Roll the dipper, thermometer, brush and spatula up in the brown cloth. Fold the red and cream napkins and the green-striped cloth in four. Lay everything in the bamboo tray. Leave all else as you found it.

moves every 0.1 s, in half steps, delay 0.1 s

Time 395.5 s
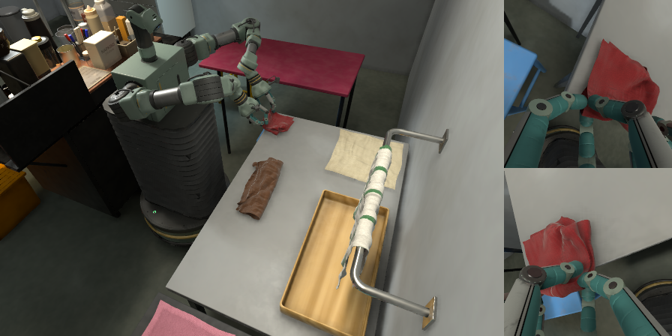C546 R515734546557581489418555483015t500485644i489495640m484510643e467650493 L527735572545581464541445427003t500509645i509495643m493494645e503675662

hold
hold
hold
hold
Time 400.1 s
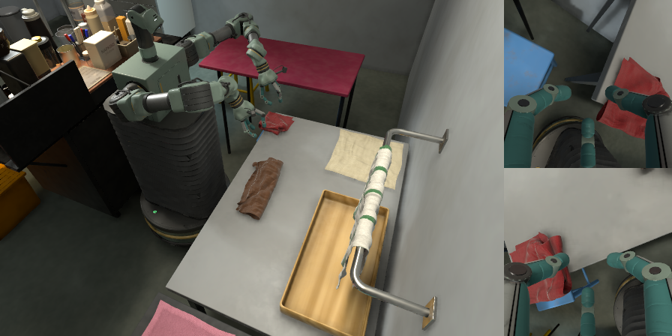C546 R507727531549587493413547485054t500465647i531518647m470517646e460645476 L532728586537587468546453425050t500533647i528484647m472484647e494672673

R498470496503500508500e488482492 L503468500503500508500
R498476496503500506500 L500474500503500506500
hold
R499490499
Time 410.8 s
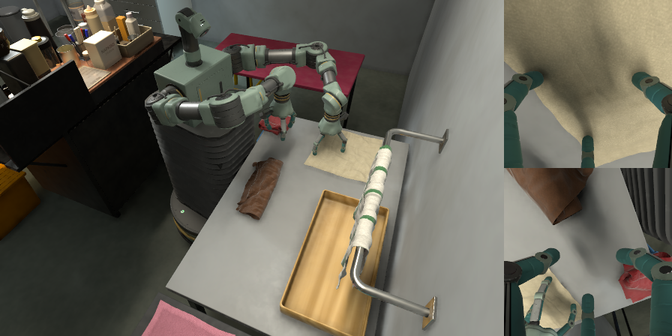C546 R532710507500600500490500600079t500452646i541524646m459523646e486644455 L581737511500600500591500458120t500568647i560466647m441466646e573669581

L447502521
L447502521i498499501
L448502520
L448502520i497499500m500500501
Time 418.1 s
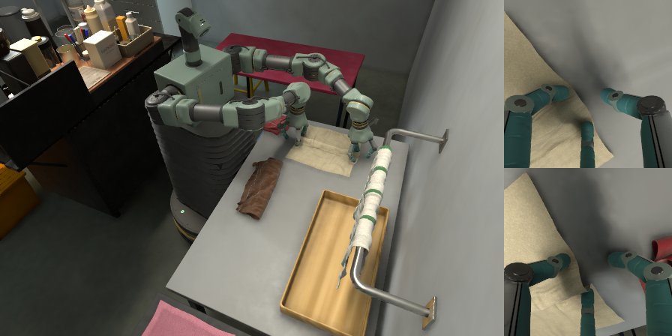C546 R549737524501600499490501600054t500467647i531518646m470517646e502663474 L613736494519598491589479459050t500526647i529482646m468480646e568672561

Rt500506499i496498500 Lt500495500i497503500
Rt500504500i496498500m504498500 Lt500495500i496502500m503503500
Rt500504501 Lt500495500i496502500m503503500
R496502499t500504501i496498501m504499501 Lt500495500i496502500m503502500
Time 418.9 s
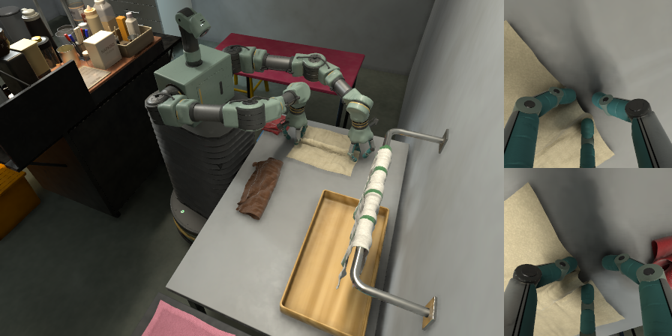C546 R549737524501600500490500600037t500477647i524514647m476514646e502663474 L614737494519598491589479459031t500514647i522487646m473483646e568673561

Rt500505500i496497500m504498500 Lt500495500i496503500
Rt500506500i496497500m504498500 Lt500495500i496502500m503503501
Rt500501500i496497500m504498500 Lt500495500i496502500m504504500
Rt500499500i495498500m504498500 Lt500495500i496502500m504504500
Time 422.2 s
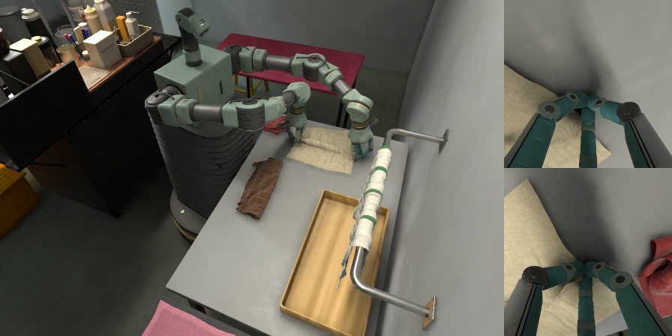C546 R549737524500600500490500600001t500486645i504500648m494500647e502663474 L614737494519598491589479459000t500507647i508498647m492496647e568673561

R501504496 L493506502i494499498
Lt500497498
L493506502m504501498
R501504496 L492506503t500497498i495498498
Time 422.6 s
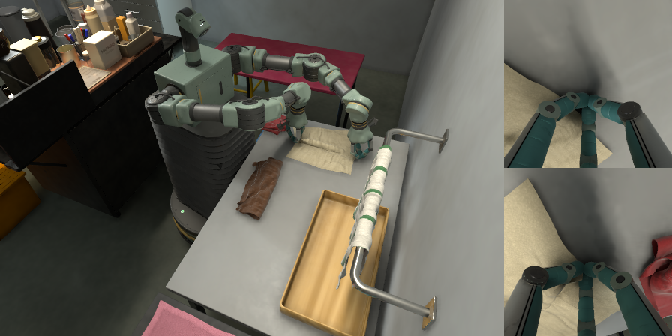C546 R549737524500600500490500600001t500486645i504499647m494500647e502663474 L614737495520598491589478459000t500507647i508499647m492497646e568673562

hold
R503504497 L492506503t500498498i495497498
L493506502
R503504497 L493508502t500498498
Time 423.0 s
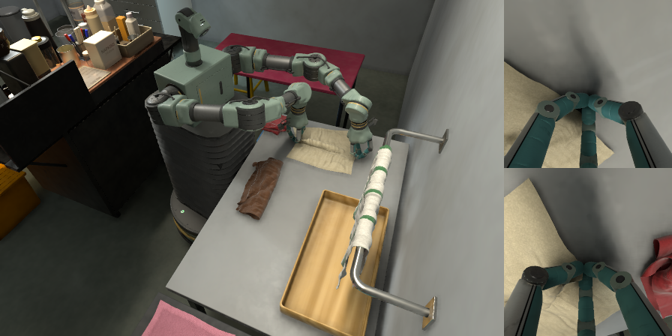C546 R550737524500600500490500600001t500486645i504499647m494500647e502663474 L613737495520598491589478459000t500508646i508499646m493497646e569673562

L493506502
L492506503
R500504497 L492508503i496497499
R500504497
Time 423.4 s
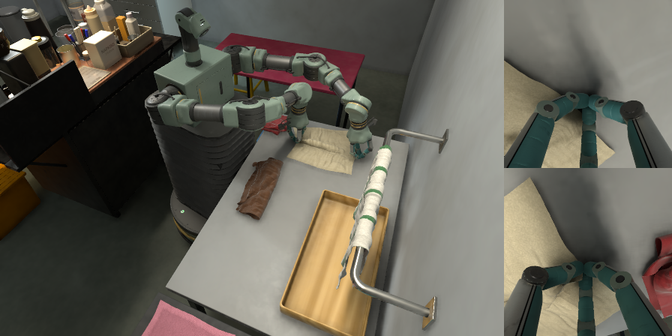C546 R550737524500600500490500600001t500486645i504499647m494500647e503663474 L613737495520598491589478459000t500508646i508498646m493498645e569673563

R503504497 L492508503
Li496496499
L490506502t500498498m503499499
R500504497 L492508503
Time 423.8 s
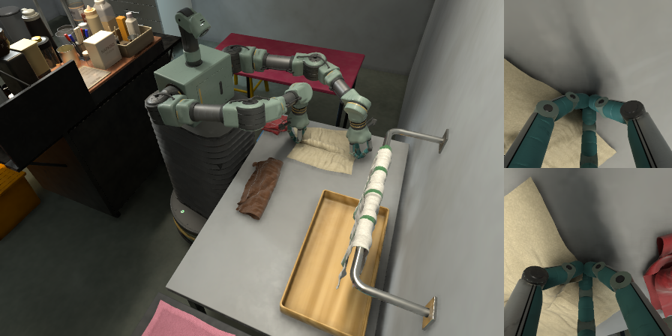C546 R551737523500600500490500600001t500486645i504499647m494500647e503663474 L612738495520598491589478459000t500508646i508498645m493498645e569673563

R500504497 Lt500498499
R503504497 L492508503t500498499
hold
R503504497 L492506503
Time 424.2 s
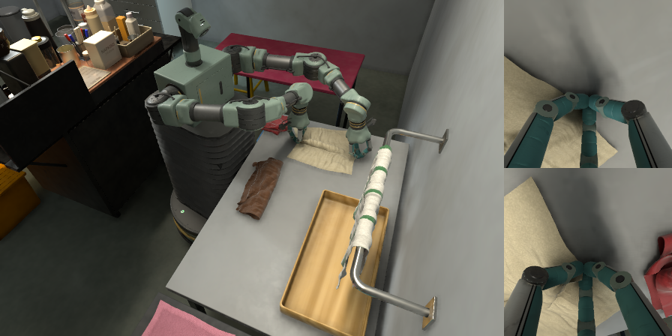C546 R551737523500600500490500600001t500486645i504499647m494500647e503663474 L612738495520598491589478459000t500509645i507498645m493498645e569673564

L492506503
Li497496500
R500504497 L492508503t500499499m502498500
R501504496
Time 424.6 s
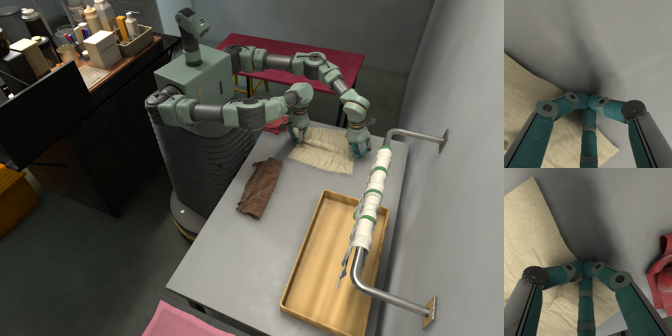C546 R552737523500600500490500600001t500486645i504499647m494500647e503664475 L612738496520598491589478459000t500509645i507498645m493498645e569673564

L492508503
R503504497
L492508503
R501504499 L492508503
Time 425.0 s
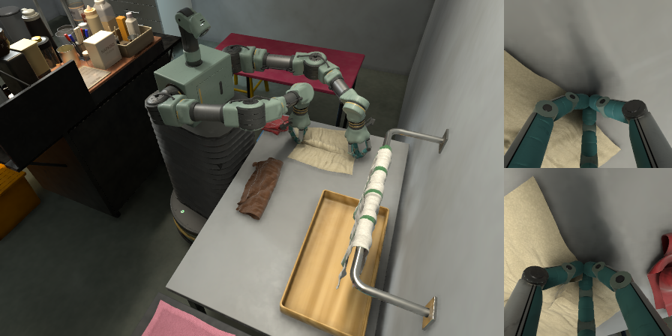C546 R552737523500600500490500600001t500486645i504499647m494500647e503664475 L611738496520598491589478459000t500509645i507498645m493498645e569673565

R500504497
R500504497 L492508503t500493499i494498500m502498500
R501504496 L492508503t500490498i491501498m505500498
R503504497 Lt500490498i490501498
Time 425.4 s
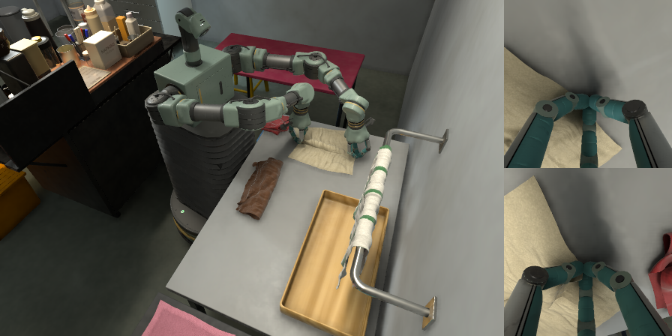C546 R552737523500600500490500600001t500486645i504499647m494500647e503664475 L611738496520598491589478459000t500509645i507498645m493498645e570673565

L490508502t500490497i490502497m506501498
Lt500490497
R500504497 Lt500489496i490503496
hold
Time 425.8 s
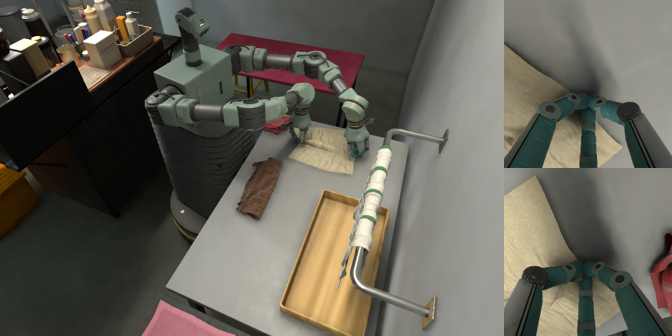C546 R553737523500600500490500600001t500486645i504498647m494500647e503664475 L610737496520598491589478459000t500507648i506499646m493497646e570672566

R500502497 L493508502i489503496
Lt500489495i489504496m506503497
R499504499
hold
L493508502t500488495i489504495
R499502499
hold
L493508502
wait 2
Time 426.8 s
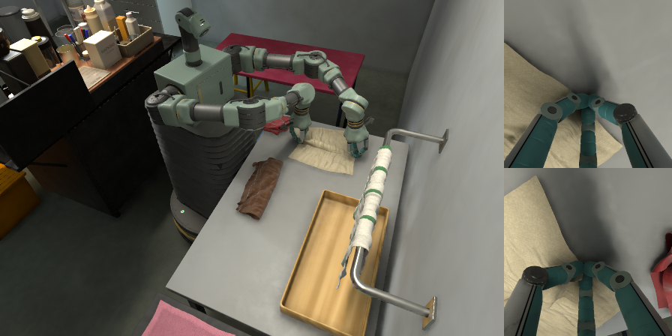C546 R553737522500600500490500600001t500486645i504498647m494500647e503664475 L610737496520598491589478459000t500507649i506498647m493496646e570672566

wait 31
L493504502t500487494i487506494m508504496
L496502502t500486493i486506492m509505494
L496496502t500490495i490504495m507504496
L497490500t500497496i496501497m503502498
L497482500t500507498i506496499m496498500
L497476500t500502498i501499498m500501500
L497476500t500509499i507496499m493496500
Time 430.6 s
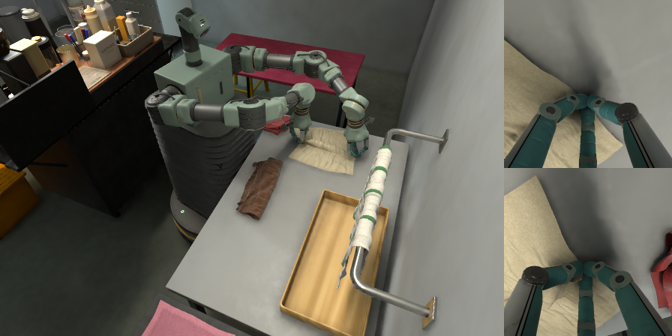C546 R553737522500600500490500600001t500486645i504498647m494500647e503664475 L610736496519598491589479459000t500507647i507496647m492496646e570671566

L497480500501498501500t500504500i503498500m497498501
L499486501500496503500t500509500i508495500m492495500
L497490503502494504500t500503500i504498500m497498500
L497492506502492504500t500508500i507496500m493496500
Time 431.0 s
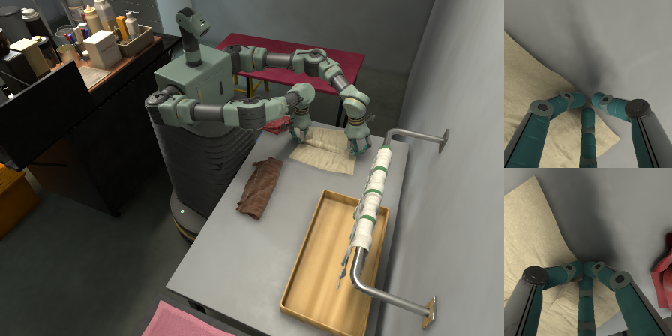C546 R553737522500600500490500600001t500486645i504498647m494500647e503664475 L610733496519598492589480460013t500515647i512493646m488493647e569670565

L497492506502492504500t500503500i504498500m497498500
L497492509502492504500t500508500i507496500m493496500
L499492510502492504500t500503500i504498500m496498500
L499494513502492504500t500507500i506496500m493496500
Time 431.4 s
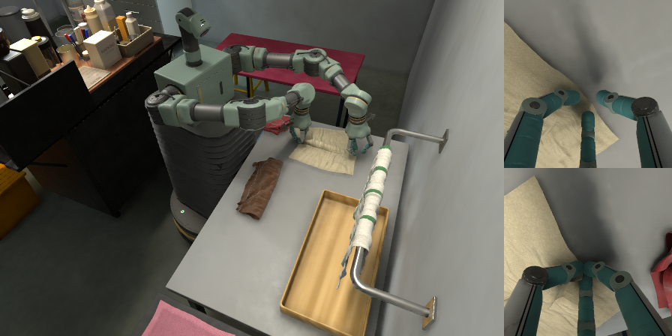C546 R553737522500600500490500600001t500486645i504498647m494500647e503664475 L610732497516598493591482463026t500521647i518489646m482490646e569669565

L499494513502492504500t500504500i503498500m496498500
L499494513502492504500t500507500i506497500m494496500
L497494511502492504500t500504500i504498500m497498500
L497496511502492504500t500506500i506496500m494496500
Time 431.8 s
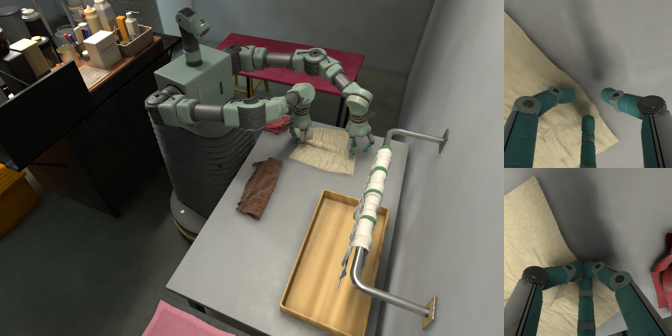C546 R553737522500600500490500600001t500486645i504498647m494500647e503664475 L610732499514599494593485467039t500528647i523486646m476486646e569669565

L496496510502492504500i504498500m497498500
L497496509502492504500t500506500i506497500m494497500
L496496507503492503500t500504500i504498500m497498500
L494496506503494503500t500506500i506497500m494497500
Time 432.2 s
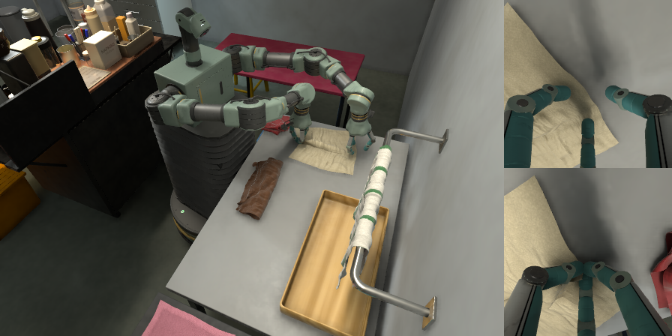C546 R553737522500600500490500600001t500486645i504498647m494500647e503664475 L610732501512599496595487471051t500534647i529483646m471483646e569668566

L494498503503494503500t500504500i503498500m496498500
Lt500506500i505497500m494497500
L496502502t500503500m497498500
L494504503500500500500t500506500i506497500m495497500
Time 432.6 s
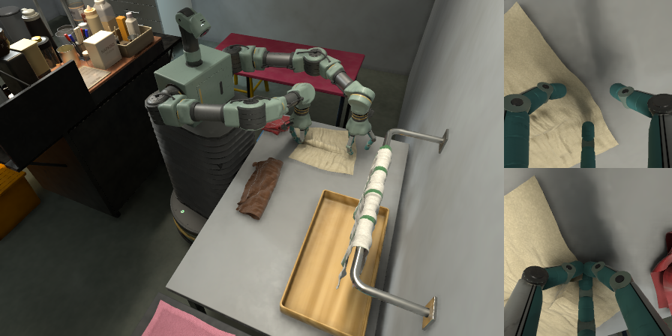C546 R553737522500600500490500600001t500486645i504498647m494500647e503664475 L610731501510599497596489475063t500540647i534480646m466480647e569668565

L494508503t500504500i504498500
L496508502t500505500i505497500m495497500
L497510500
L497516500
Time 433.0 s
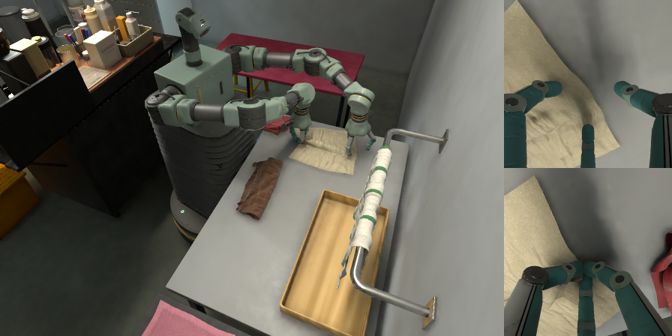C546 R553737522500600500490500600001t500486645i504498647m494500647e503664475 L610733502510599497596489475074t500545647i539478646m461478647e569669565

L497520500t500501500
L496518502
hold
hold
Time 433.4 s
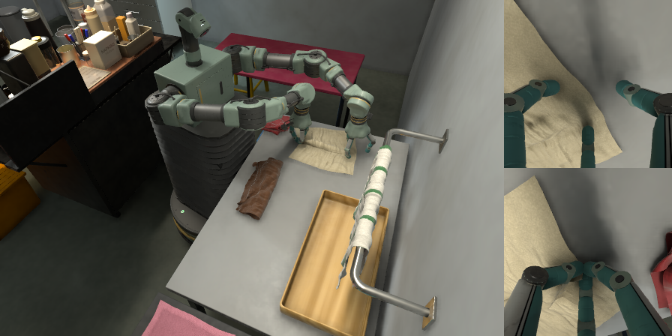C546 R553737522500600500490500600001t500486645i504498647m494500647e503664475 L610736502510599497596489475079t500547647i541476646m459476646e569671565

hold
hold
L497498500
L497500500
L499504499
L499506499
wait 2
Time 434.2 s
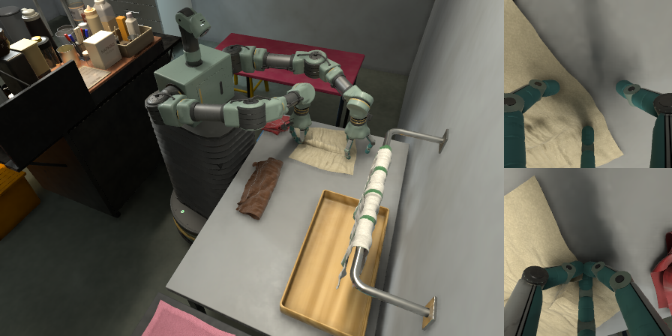C546 R553737522500600500490500600001t500486645i504498647m494500647e503664475 L610737502510599497596489475079t500547647i542476646m459476646e570671565

hold
Li499500501
Lm499500501
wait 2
Lt500495500i495502500m504503500
L496504502
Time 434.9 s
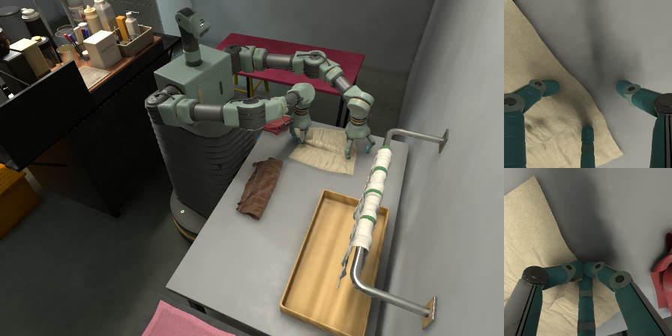C546 R553737522500600500490500600001t500486645i504498647m494500647e503664475 L610737502510599497596490475079t500547647i542476647m459476647e569671565

Lt500495500
L494504503t500495500i496502500m504502500
Lt500495500i496502500m504502500
L494504500t500495500i496502500m504502500
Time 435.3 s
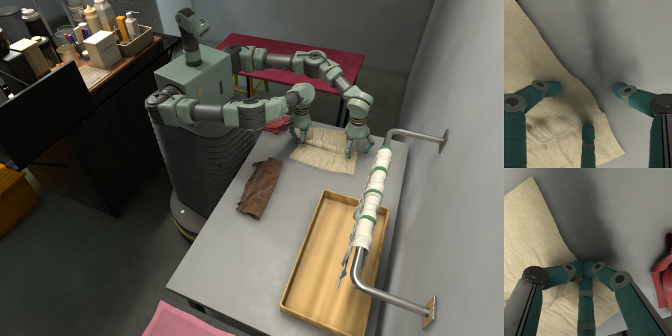C546 R553737522500600500490500600001t500486645i504498647m494500647e503664475 L609737502510599497596490475071t500542647i539478646m462479646e569671565

L494504500t500495500i496502500m504502500
L494504500t500495500i496502500m504502500
Lt500495500i496502501m504502501
L496504502t500495500i495501501m504501501
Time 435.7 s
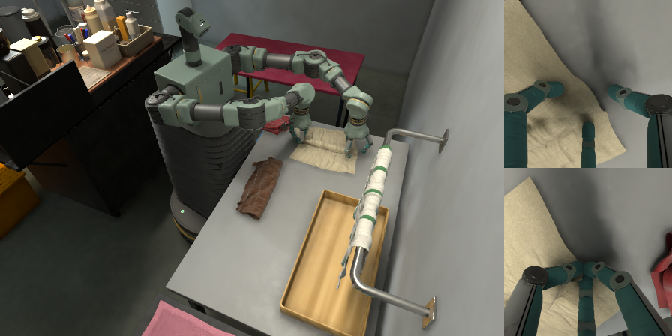C546 R553737522500600500490500600001t500486645i504498647m494500647e503664475 L609737502510599497596490475062t500536647i537480646m466481646e570671565

L494504500t500495500i500499501m504502501
L494504500t500495500m505502500
L494504500t500495500i501498500m505502500
L493504502t500495500m505502500
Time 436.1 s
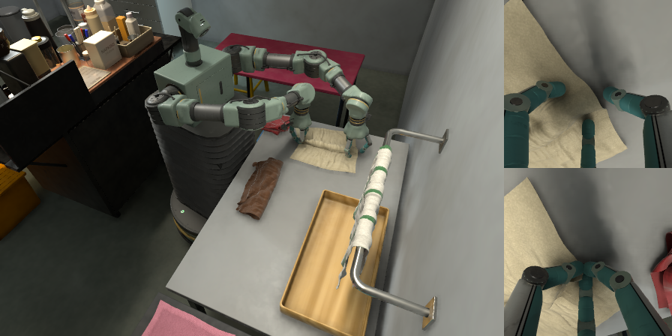C546 R553737522500600500490500600001t500486645i504498647m494500647e503664475 L609737502510599498596489475054t500529647i536481647m470483647e570671566

Lt500495500m505502500
Lt500495500m504502500
L493504502t500495500m504502500
Lt500495500m504502500
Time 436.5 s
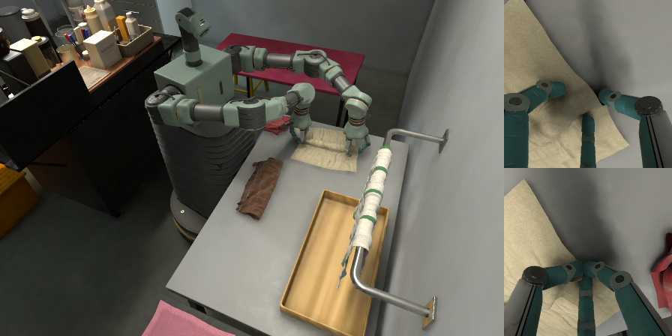C546 R553737522500600500490500600001t500486645i504498647m494500647e503664475 L608737502510599498596489475045t500523647i536481646m476486646e570671566

Lt500495500m504502500
L493504502t500495500m504502500
Lt500495500m504502500
Lt500495500m504502500
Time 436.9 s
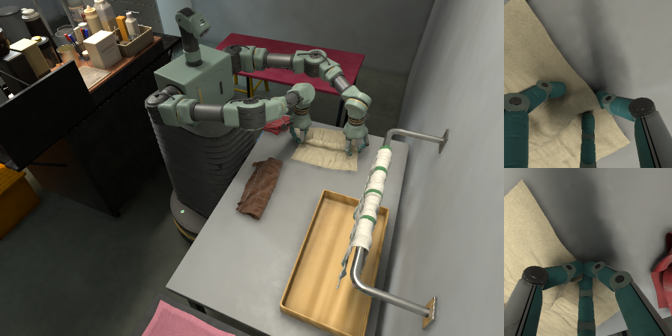C546 R553737522500600500490500600001t500486645i504498647m494500647e503664475 L608737502510599498596489474038t500517647i536482646m480489646e570671566

L493504502t500495500m504502500
Lt500495500m504502500
L493506502t500495500m504502500
Lt500495500m504502500
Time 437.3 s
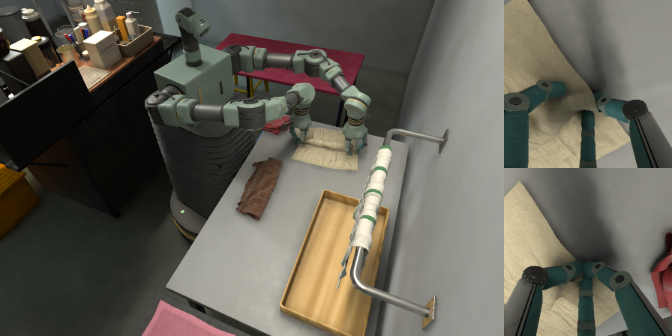C546 R553737522500600500490500600001t500486645i504498647m494500647e503664475 L607737502511599498596489474030t500511647i536482646m484491646e570671567

Lt500495500m504502500
L493504502t500495500m504502500
Lt500495500m504502500
L493506502t500495500m504502500
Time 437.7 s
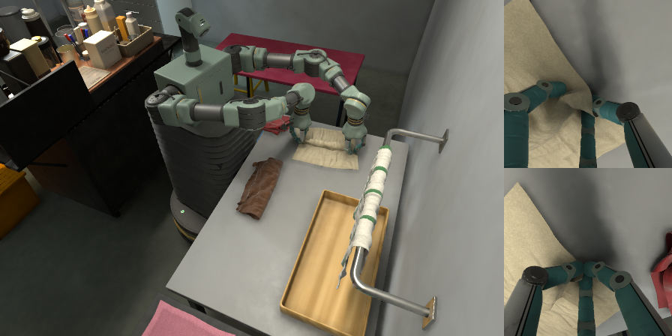C546 R553737522500600500490500600001t500486645i504498647m494500647e503664475 L607737502511599498596489474023t500505647i536483646m488493646e570671567

Lm504503500
L493506502t500496499m505503500
Lt500495497i496500500m504503498
L493506502t500491495i491503499m508505495
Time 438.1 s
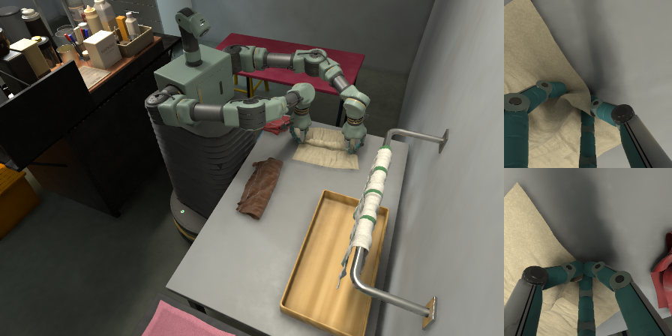C546 R553737522500600500490500600001t500486645i504498647m494500647e503664475 L607737502511599497596489475022t500504648i536481646m490494648e570671567

L493506502t500490495m509505495
hold
L494504503
Li498501500
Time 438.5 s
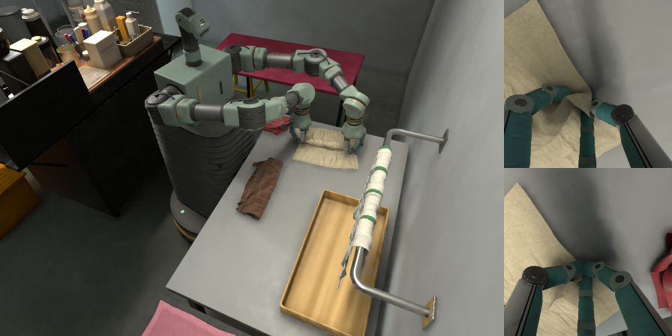C546 R553737522500600500490500600001t500486645i504498647m494500647e503664475 L606737502511599497596489475015t500502648i528484645m491493647e570671568

hold
Li498501500
L496506502
hold
Lm509507496
L496504502
hold
L496506502
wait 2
Rt500505498i485496492m513496493 L496504502t500489494i495503499m513509493
Rt500507497i482494489m516494490 Lt500486492i493504497m516511490
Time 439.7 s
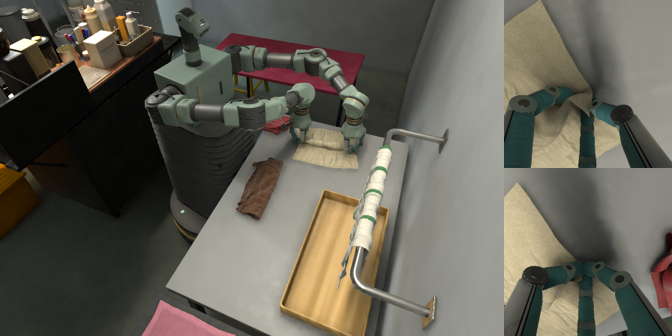C546 R553737522500600500490500600001t500486645i504498647m494500647e503664475 L606737503511599497596489475013t500503648i526485645m491493647e570671568

L496502502i493504497
Rt500507497 Li495503498m517511490
R499500499
hold
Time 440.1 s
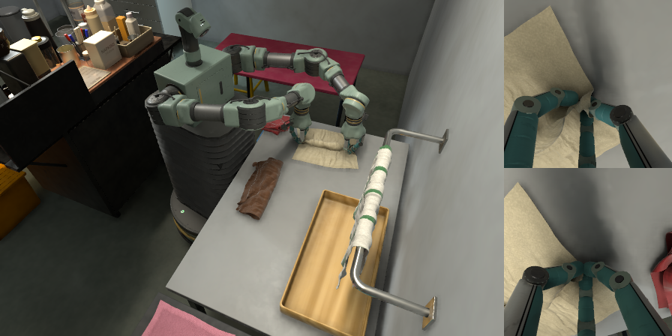C546 R553737522500600500490500600000t500486645i504498647m494500647e503664475 L606737503510599497596489475007t500501647i519489643m491493647e571671568

Rm517494490
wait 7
R497496500 L496498502
R497492500 L494494500
R497486500 L496488502
R497478500 L496480502m517512490
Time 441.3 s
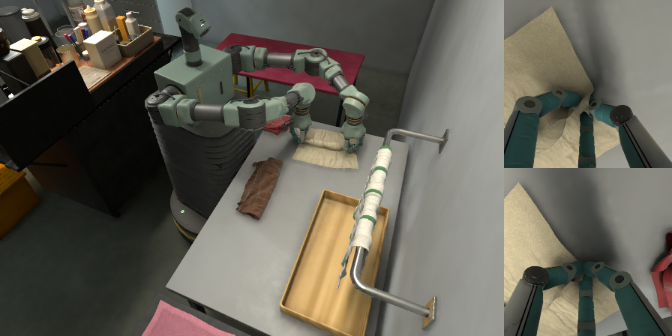C546 R553737522500600500490500600000t500486645i504498647m494500647e503663475 L606737503510599497596489475006t500501647i518490643m491493647e571671569

R497470500 L496472502499504499500
R496466502 L494466500499506499500
R497464503 L496464499499510499500
R497464506 L496462499500512497500
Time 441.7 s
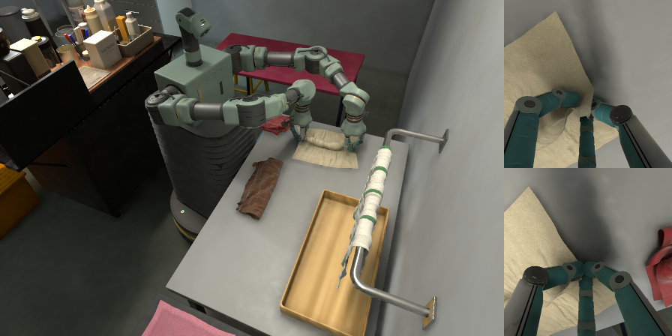C546 R553733522500600500490500600000t500486645i504498647m494500647e503661475 L606733503511599497596489473006t500501647i518490643m491493647e571669569

R497464509 L497464500500514497500
R496464510 L496464502498514496500
R496464510 L496462502498514496500
R497462509 L496462502497512497500
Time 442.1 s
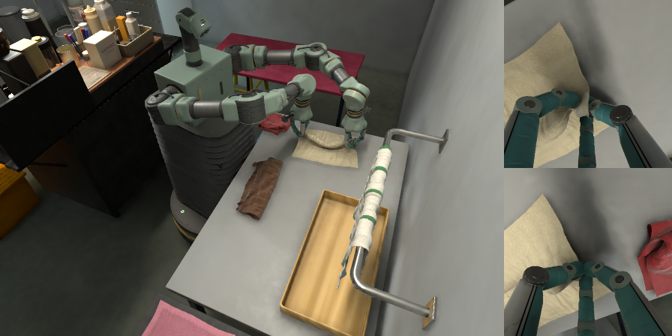C546 R553727524500600500490500600000t500486645i504498647m494500647e502658476 L606728503512599495593487466006t500501647i518490643m491493647e570665570

R497464509 L496462502
R497464509 L496464502
R496464510 L496462502
R495464509 L496464502
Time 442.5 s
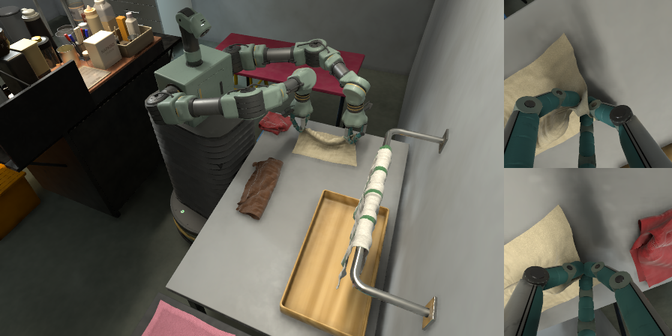C546 R553722525500600500490500600000t500486645i504498647m494500647e502654478 L606722503513599494591486462006t500501647i518490643m491493647e570662572

R495464509 L494462503
R496464507 L494464503
R495464509 L493464504
R495464509 L494464506
